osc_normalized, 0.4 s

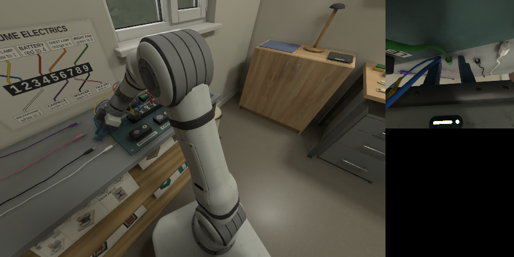R 507 304 816, -6 72 -69, -100 -8 1, 30. Base. Camera -3 116 1245, 63 -29 -71, -42 -91 0

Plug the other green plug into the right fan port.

[0.000, 0.000, 0.000, 0.000, 0.000, 0.000, 0.97, 0.000, 0.000, 0.000]
